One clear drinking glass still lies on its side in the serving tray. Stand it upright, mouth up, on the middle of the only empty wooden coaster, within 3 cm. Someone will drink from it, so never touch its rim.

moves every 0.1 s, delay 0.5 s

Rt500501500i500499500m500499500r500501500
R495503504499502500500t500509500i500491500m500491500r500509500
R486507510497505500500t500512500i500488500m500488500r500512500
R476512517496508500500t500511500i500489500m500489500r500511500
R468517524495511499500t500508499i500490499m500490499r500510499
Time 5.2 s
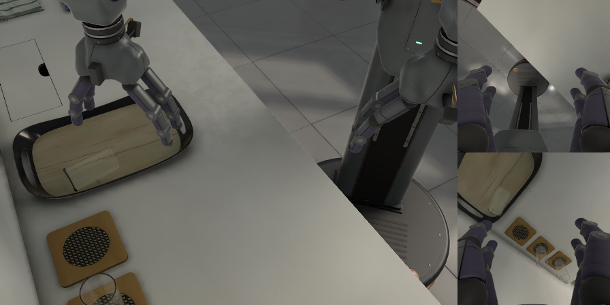C548 R456638397500600500596500470151t522413676i522587676m478587676r478413676e483577499 L575629371500600500405500530151t522588676i522412676m478412676r478588676e679578355

R464521526494513499500t500505500i500489500m500489500r500511500
R464524526493513500500t500505500i500489500m500489500r500511500
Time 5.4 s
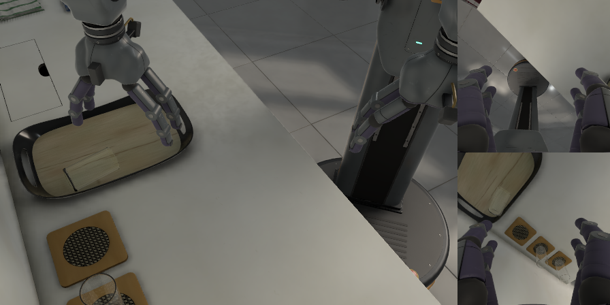C548 R455638397500600500595500470151t522413676i522586676m478586676r478414676e483577499 L575629371500600500405500530151t522588676i522412676m478412676r478588676e679578355

R465526525493513500500t500506500i500495500m500495500r500505500
R467528525493513500500t500508500i500496500m500496500r500504500
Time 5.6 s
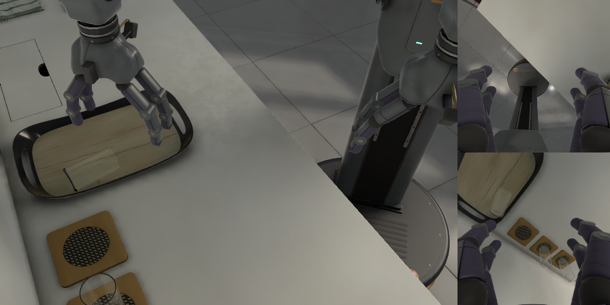C548 R451640399500600497594499466135t522423676i522577676m478577676r478423676e484577501 L575629371500600500405500530151t522588676i522412676m478412676r478588676e679578355

R469531523493514499500t500503500i500499500m500499500r500501500
R471533521493514499500t500504501i500486500m500486500r500514500
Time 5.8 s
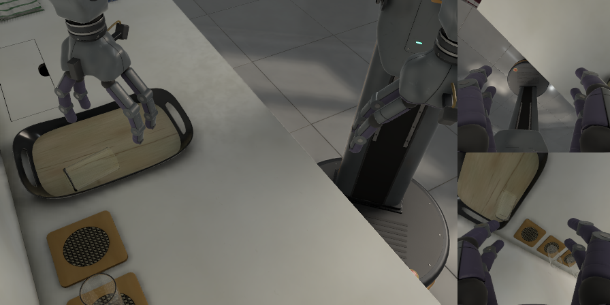C548 R444645405501600493590497457124t522428676i522571676m478571676r478429676e486576505 L575629371500600500405500530151t522588676i522412676m478412676r478588676e679578355

R476535518493515500500t500501500i500498500m500498500r500502500
R482536513492515500500t500505500i500493500m500493500r500507500
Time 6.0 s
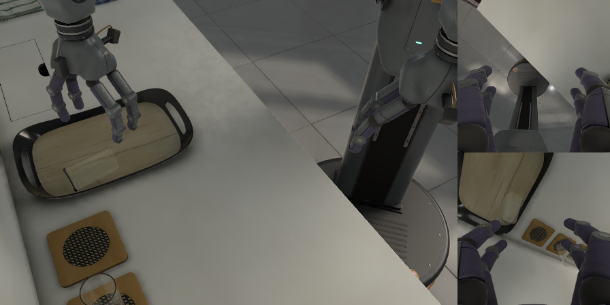C548 R436650410500599488586494449115t522430676i522565676m478565676r478435676e488575509 L575629371500600500405500530151t522588676i522412676m478412676r478588676e679578355

R490531507493513500500t500502500i500505500m500505500r500495500
R497523502495510500500t500501500
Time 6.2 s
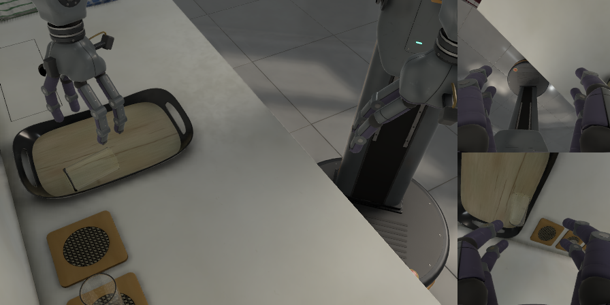C548 R429656416499598483580490441109t522435676i522563676m478563676r478437676e490575512 L575629371500600500405500530151t522588676i522412676m478412676r478588676e679578355

R501513500497506500500
R501505499
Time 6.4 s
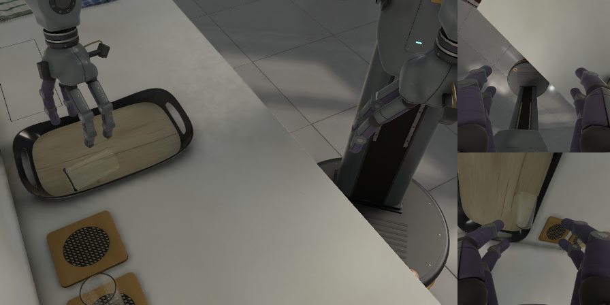C548 R423664420498597477573486433102t522436676i522557676m478557676r478443676e490576514 L575629371500600500405500530151t522588676i522412676m478412676r478588676e679578355

hold
hold
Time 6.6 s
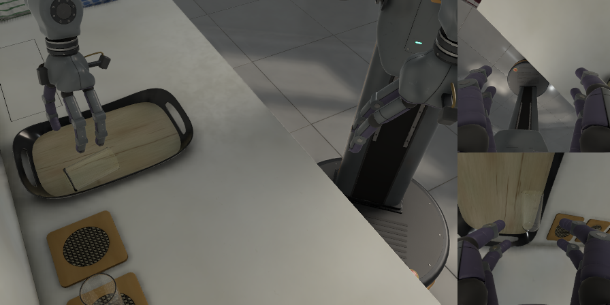C548 R419672422496596472565482426099t522439676i522557676m478557676r478443676e491577516 L575629371500600500405500530151t522588676i522412676m478412676r478588676e679578355

R501501500t500503500
R502507499t500511500i500491500m500491500r500508500
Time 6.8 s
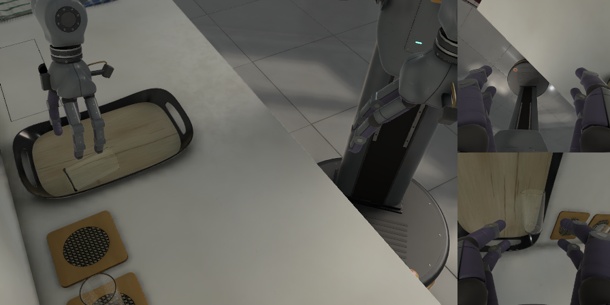C548 R419676422494595470560479423102t522439676i522560676m478560676r478440676e491578516 L575629371500600500405500530151t522588676i522412676m478412676r478588676e679578355

R502515498501500501500t500513500i500489500m500489500r500511500
R503522497i500489500m500489500r500511500
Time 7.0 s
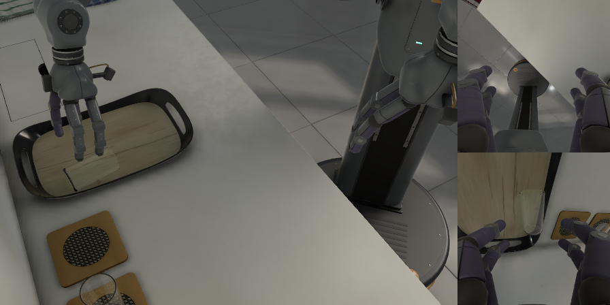C548 R419677422494595469559479422103t522439676i522561676m478561676r478439676e491578516 L575629371500600500405500530151t522588676i522412676m478412676r478588676e679578355

R503525496i500495500m500495500r500505500
R503526496500501500500t500498500i500499500m500499500r500501500e494512496
R504525496t500504499i500491499m500491499r500508499
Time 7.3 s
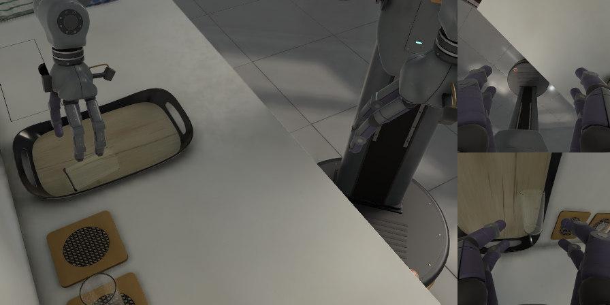C548 R419677422494595469559479422102t522439676i522561676m478561676r478439676e491578516 L575629371500600500405500530151t522588676i522412676m478412676r478588676e679578355

R503521496t500501500i500498500m500498500r500502500
R503517497t500507499i500492499m500492499r500508499
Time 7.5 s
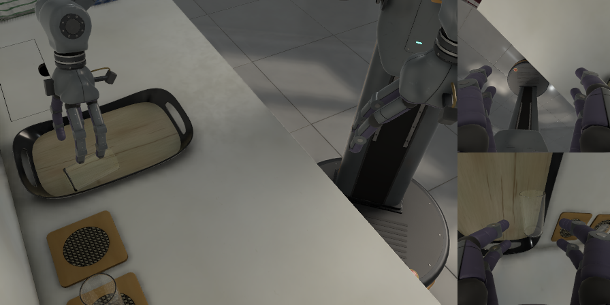C548 R419680422493595469560479422087t522448676i522554676m478554676r478445676e490579516 L575629371500600500405500530151t522588676i522412676m478412676r478588676e679578355

R502512498t500503500i500497500m500497500r500503500
R502508499t500505500i500495500m500495500r500505500
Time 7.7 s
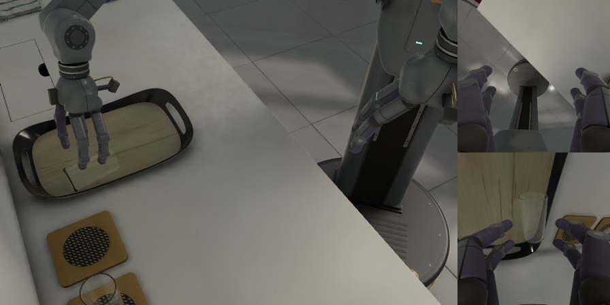C548 R420686421493595470560480422079t522452676i522550676m478550676r478450676e489581514 L575629371500600500405500530151t522588676i522412676m478412676r478588676e679578355

Rt500505500i500495500m500495500r500505500
R500500500i500495500m500495500
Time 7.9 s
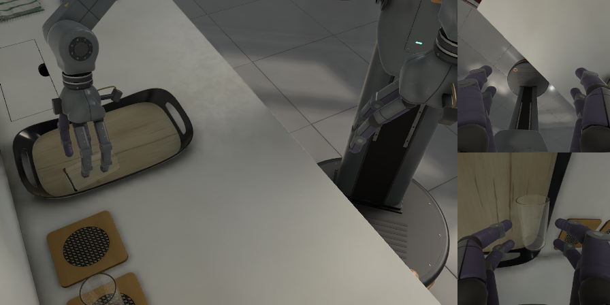C548 R421691420493595470559480422078t522451676i522548676m478548676r478451676e487583513 L575629371500600500405500530151t522588676i522412676m478412676r478588676e679578355

Rt500505500i500495500m500495500r500505500
Rt500505500i500495500m500495500r500505500
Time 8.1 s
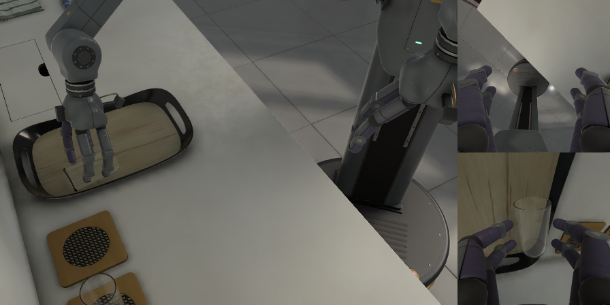C548 R421695419493595470559480422072t522454676i522545676m478545676r478454676e486585512 L575629371500600500405500530151t522588676i522412676m478412676r478588676e679578355

Rt500504499i500494499m500494499r500507499
Rt500515496i500477494m500477494r500523494
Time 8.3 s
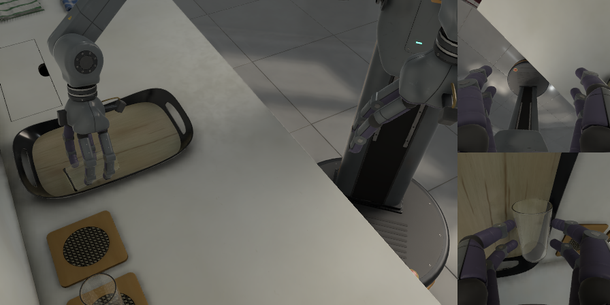C548 R421697419493595470559480422066t522457676i522542676m478542676r478457676e486585512 L575629371500600500405500530151t522588676i522412676m478412676r478588676e679578355

Rt500526492i500462487m500462487r500537487
Rt500529490i500458483m500457483r500542484
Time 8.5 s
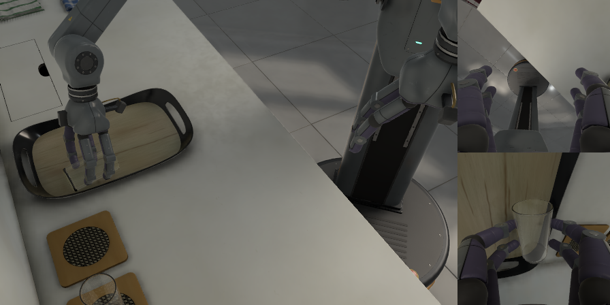C548 R421697419493595470559480422060t522460676i522539676m478539676r478460676e486585512 L575629371500600500405500530151t522588676i522412676m478412676r478588676e679578355

R500498500i500459484m500458484
R499489501500501499500m500459484
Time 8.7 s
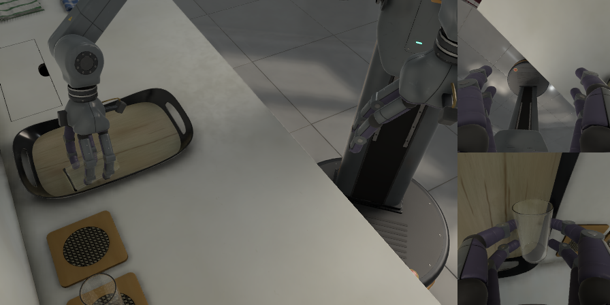C548 R421697419493595470559480422057t522462676i522538676m478538676r478462676e486585512 L575629371500600500405500530151t522588676i522412676m478412676r478588676e679578355

R498479502499502497500
R497474501498506492500
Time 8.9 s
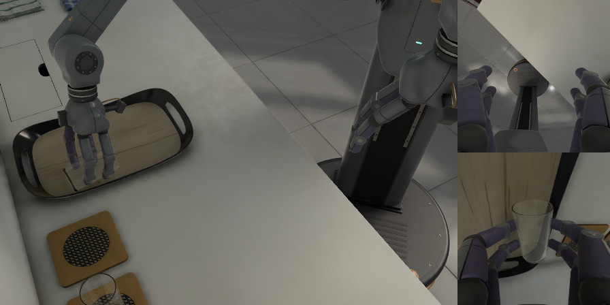C548 R421697419493595470559480422054t522463675i522536675m478537675r478463675e486585512 L575629371500600500405500530151t522588676i522412676m478412676r478588676e679578355

R497473498498510487500
R497475495498511484500
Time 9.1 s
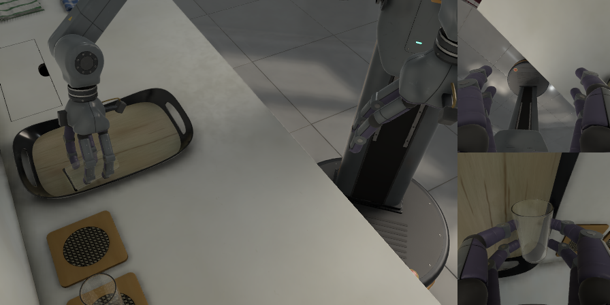C548 R421697419493595470559480422052t522464675i522535675m478536675r478463675e486585512 L575629371500600500405500530151t522588676i522412676m478412676r478588676e679578355

R497479493498511484500
R498481491498511485500
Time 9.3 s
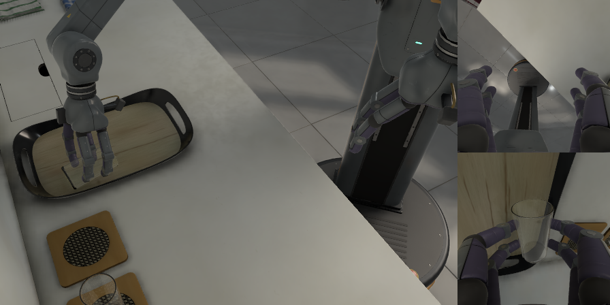C548 R421694419493595470558479421052t522464675i522535675m478536675r478463675e486585512 L575629371500600500405500530151t522588676i522412676m478412676r478588676e679578355

R499483490498511485500
R501485487497511485500
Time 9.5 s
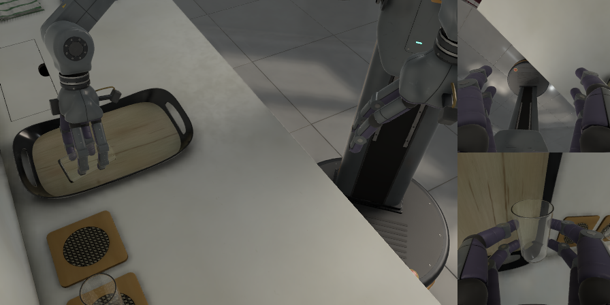C548 R421689419498595468551474418052t522464675i522535675m478536675r478463675e487584513 L575629371500600500405500530151t522588676i522412676m478412676r478588676e679578355

R501487485497511485500
R500488484497511485500
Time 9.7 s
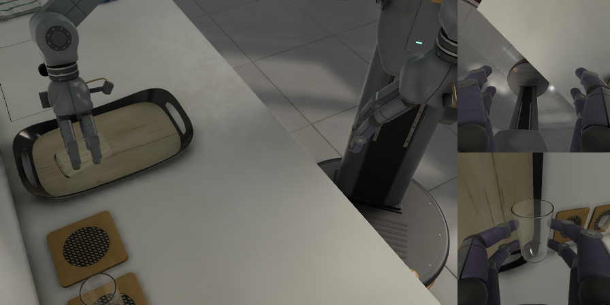C548 R420683418507594466541466415052t522464675i522535675m478536675r478463675e486585512 L575629371500600500405500530151t522588676i522412676m478412676r478588676e679578355

R501491483498511485500
R502493481498511485500
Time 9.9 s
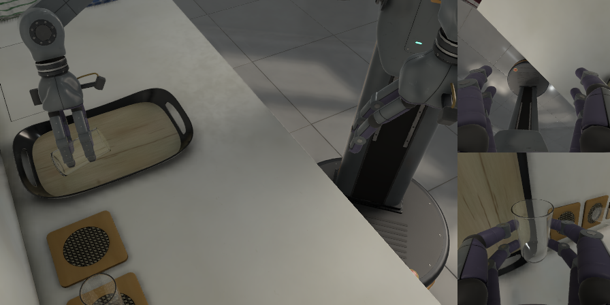C548 R420679416515592464529461413052t522464675i522535675m478536675r478463675e485587510 L575629371500600500405500530151t522588676i522412676m478412676r478588676e679578355

R502494481497511485500
R502496480497511485500
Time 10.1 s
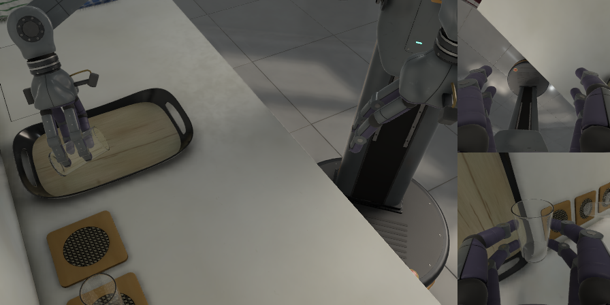C548 R420676413522589460517456412052t522464675i522535675m478536675r478463675e483590508 L575629371500600500405500530151t522588676i522412676m478412676r478588676e679578355

R503498480497511485500
R503500480498511485500
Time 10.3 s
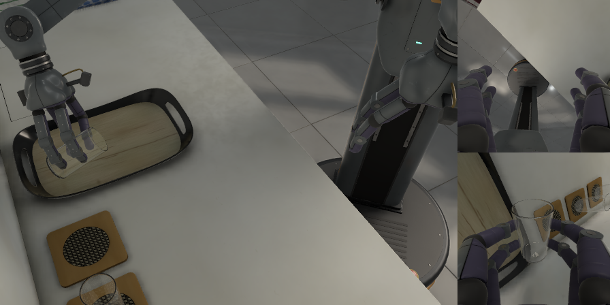C548 R421673409529585456504453412052t522464675i522535675m478536675r478463675e482593505 L575629371500600500405500530151t522588676i522412676m478412676r478588676e679578355

R503500480498512485500
R504502479497512485500
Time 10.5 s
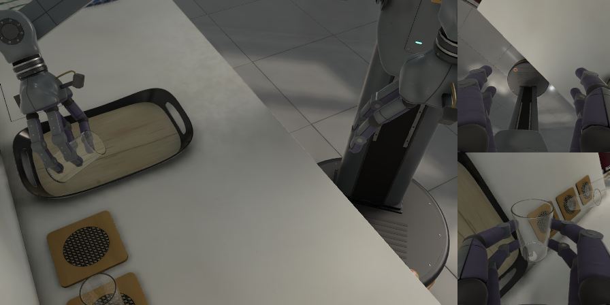C548 R421672405535581453491452413052t522464675i522535675m478536675r478463675e480596502 L575629371500600500405500530151t522588676i522412676m478412676r478588676e679578355

R504503480497511485500
R503505481497511485500
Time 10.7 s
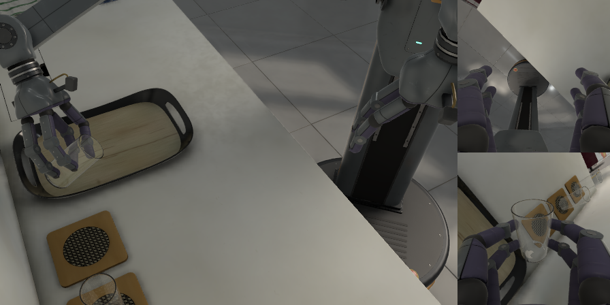C548 R422671400540575448479452415052t522464675i522535675m478536675r478463675e479600499 L575629371500600500405500530151t522588676i522412676m478412676r478588676e679578355

R503506481497511485500
R504508482498511485500
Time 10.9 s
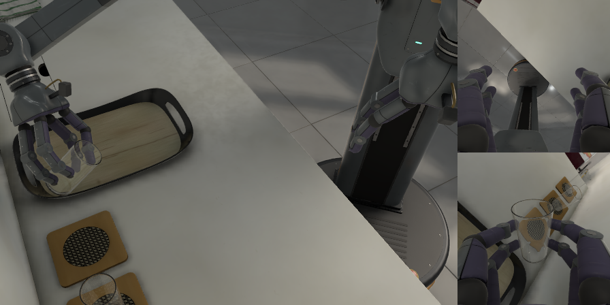C548 R422671396543570443466454418052t522464675i522535675m478536675r478463675e478604496 L575629371500600500405500530151t522588676i522412676m478412676r478588676e679578355

R504508483498512485500
R504510484497512486500
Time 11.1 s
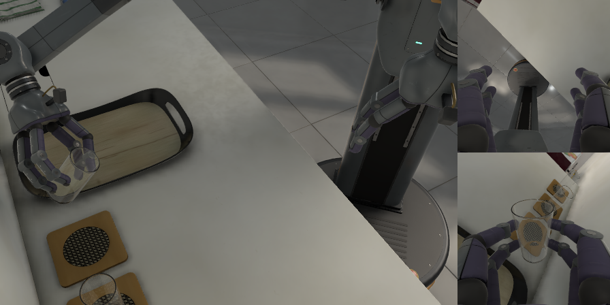C548 R423671391546563438454457422052t522464675i522535675m478536675r478463675e477607494 L575629371500600500405500530151t522588676i522412676m478412676r478588676e679578355

R503510486497511486500
R503512488497511485500
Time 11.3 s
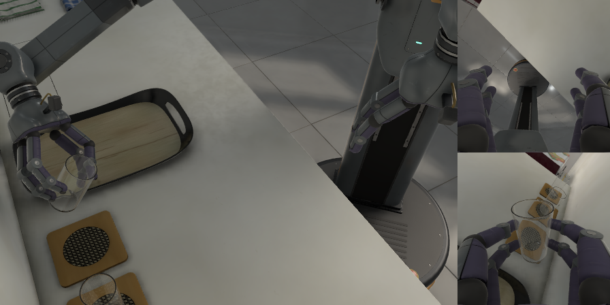C548 R424672386548556433443462428052t522464675i522535675m478536675r478463675e477610492 L575629371500600500405500530151t522588676i522412676m478412676r478588676e679578355

R503513489497512485500
R503513491498512485500
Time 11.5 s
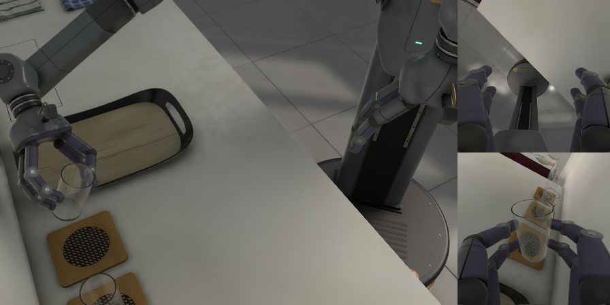C548 R425674382548550428433468433052t522464675i522535675m478536675r478463675e477612491 L575629371500600500405500530151t522588676i522412676m478412676r478588676e679578355

R502513494498511486500
R502513496498508489500
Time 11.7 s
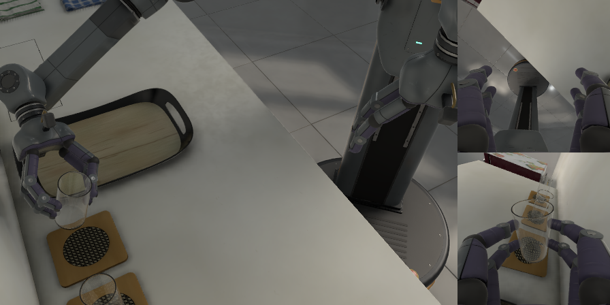C548 R425676379546543423424474440052t522464675i522535675m478536675r478463675e477614490 L575629371500600500405500530151t522588676i522412676m478412676r478588676e679578355

R502512498499505493500
R501507499
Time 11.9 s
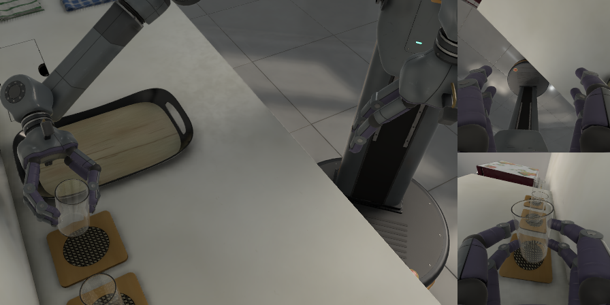C548 R426678376544536418417483447052t522464675i522535675m478536675r478463675e477616490 L575629371500600500405500530151t522588676i522412676m478412676r478588676e679578355

R500502500500501500500
hold
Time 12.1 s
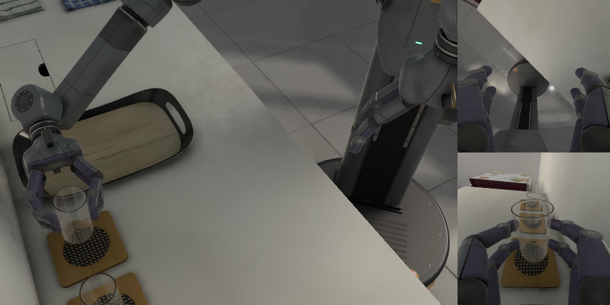C548 R426681374541530414411492455052t522464675i522535675m478536675r478463675e477617490 L575629371500600500405500530151t522588676i522412676m478412676r478588676e679578355

hold
hold
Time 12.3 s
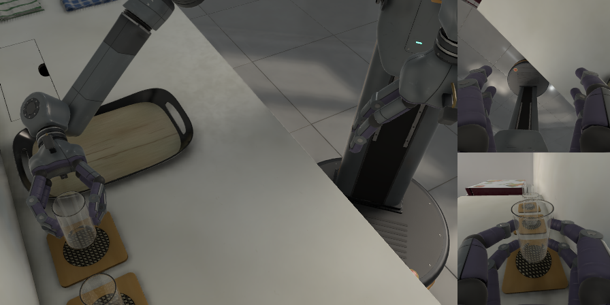C548 R426684373538526411408498460052t522464675i522535675m478536675r478463675e477618490 L575629371500600500405500530151t522588676i522412676m478412676r478588676e679578355

hold
R501499499
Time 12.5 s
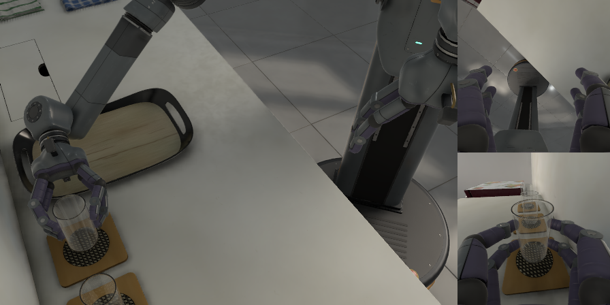C548 R426685373537525411408500461052t522464675i522535675m478536675r478463675e477619490 L575629371500600500405500530151t522588676i522412676m478412676r478588676e679578355

R501498499
hold
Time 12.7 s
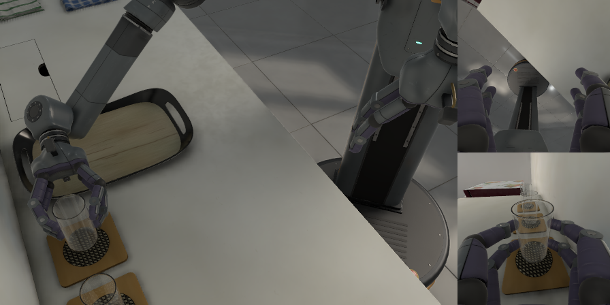C548 R426685373537525411408499462052t522464675i522535675m478536675r478463675e477619490 L575629371500600500405500530151t522588676i522412676m478412676r478588676e679578355

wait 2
R501505500
R501510499501500500500
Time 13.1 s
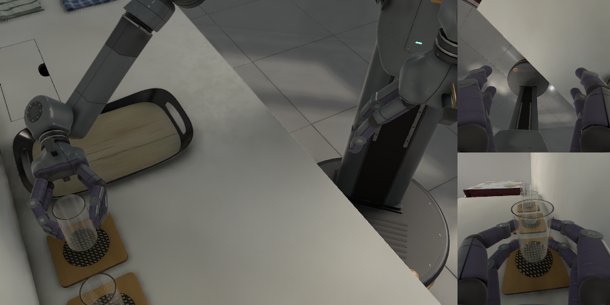C548 R426685373537525411408499462052t522464675i522535675m478536675r478463675e477618490 L575629371500600500405500530151t522588676i522412676m478412676r478588676e679578355

R501512499502500500500
R500510500
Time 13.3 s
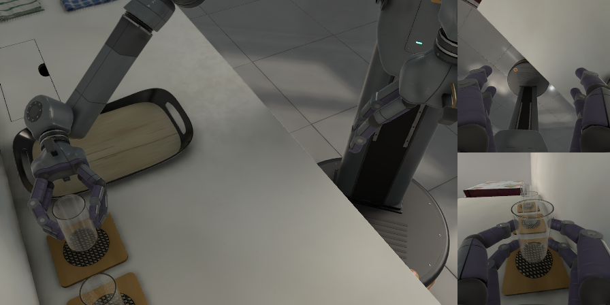C548 R426685373537525411408499462052t522464675i522535675m478536675r478463675e477618490 L575629371500600500405500530151t522588676i522412676m478412676r478588676e679578355

R501509500
R501506500
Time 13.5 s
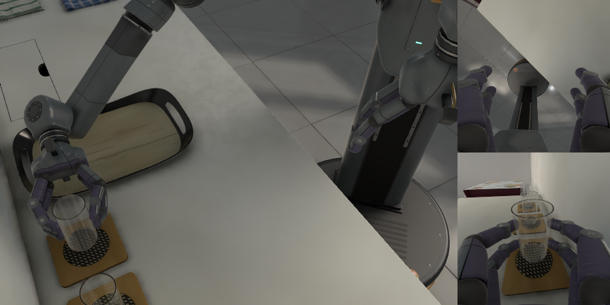C548 R426685373537525411408499462052t522464675i522535675m478536675r478463675e477618490 L575629371500600500405500530151t522588676i522412676m478412676r478588676e679578355

hold
R500501501
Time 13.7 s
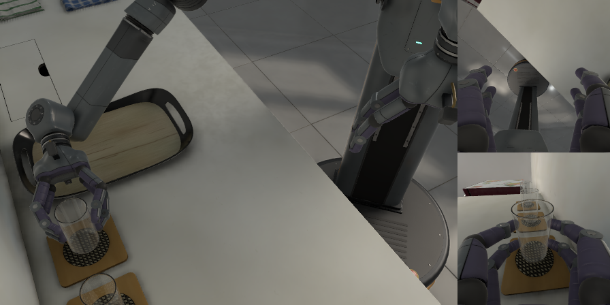C548 R427688372537526411408500461052t522464675i522535675m478536675r478463675e477620489 L575629371500600500405500530151t522588676i522412676m478412676r478588676e679578355

hold
hold
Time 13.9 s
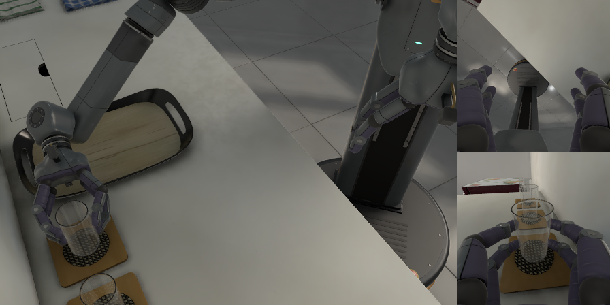C548 R427690372537527411408500461052t522464675i522535675m478536675r478463675e478621489 L575629371500600500405500530151t522588676i522412676m478412676r478588676e679578355

Rt500514496i500479494m500478494r500522494
Rt499500500i500499500m500499500r500501500
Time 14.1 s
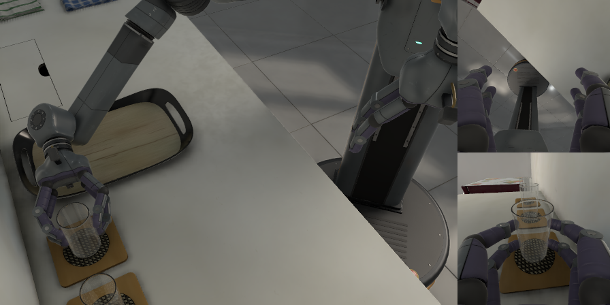C548 R427691372537527411408500461052t522464675i522535675m478536675r478463675e478622488 L575629371500600500405500530151t522588676i522412676m478412676r478588676e679578355

R500500500t500499500i500501500m500501500r500499500
Rt500498500i500502500m500502500r500498500
Rt500497500i500503500m500503500r500497500
R500499501t500492500i500508500m500508500r500493500
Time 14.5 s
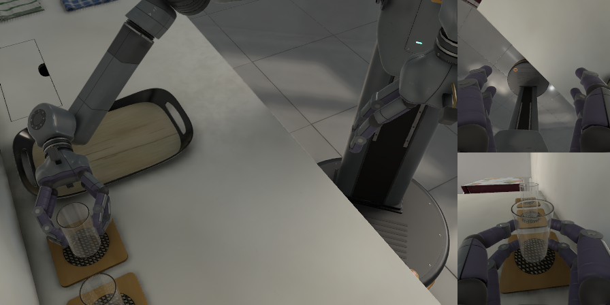C548 R427691372537527411408500462052t522464675i522535675m478536675r478463675e478622488 L575629371500600500405500530151t522588676i522412676m478412676r478588676e679578355

R498498504t500483500i500517500m500516500r500484500
R496496508i500517500m500516500r500485500
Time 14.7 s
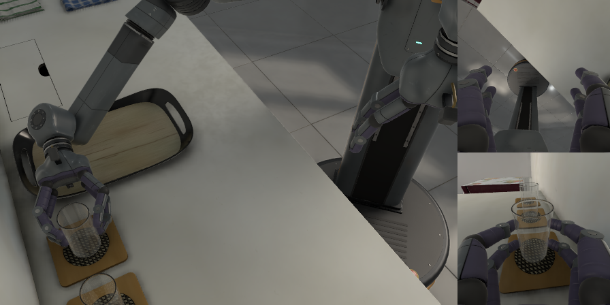C548 R427691372537527411408500462056t522462675i522537675m478537675r478462675e478622488 L575629371500600500405500530151t522588676i522412676m478412676r478588676e679578355

R492491519t500490500r500489500
R488485530i500505500m500505500
R485477535
